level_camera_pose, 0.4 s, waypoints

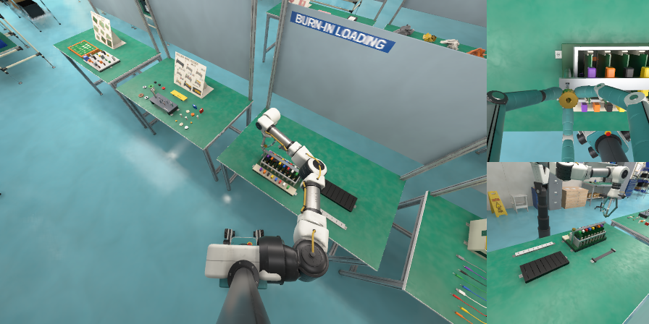R 155 984 659, 0 100 0, 39 0 -92, 19, tips 0 -15 199, 14 8 199, -14 9 199. Base. Camera 1197, 0 88 47, 100 0 0
R539746415500600500539500408019t500500500i500500500m500500500 B500500500

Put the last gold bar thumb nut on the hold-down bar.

R539748415500600500539500408004t500515495i480488492m520489492
